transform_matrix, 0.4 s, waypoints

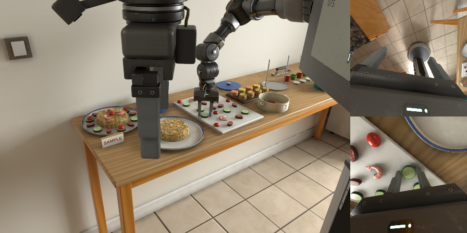R 390 -471 27, 0 0 -100, 100 -2 0, 39. L 514 369 441, 0 0 -100, 0 -100 0, 110. Camera 477 669 604, 4 -89 -46, -100 -5 1
right matrix: 0.022 1.000 0.004 0.390 1.000 -0.022 0.003 -0.471 0.003 0.004 -1.000 0.027; gripper: 0.039
left matrix: 1.000 0.000 0.000 0.514 0.000 -1.000 0.000 0.369 0.000 0.000 -1.000 0.441; gripper: 0.110

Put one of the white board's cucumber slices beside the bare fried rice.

right matrix: 0.022 1.000 0.004 0.390 1.000 -0.022 0.003 -0.471 0.003 0.004 -1.000 0.026; gripper: 0.034
left matrix: 1.000 0.000 -0.001 0.514 0.000 -1.000 -0.001 0.369 -0.001 0.001 -1.000 0.441
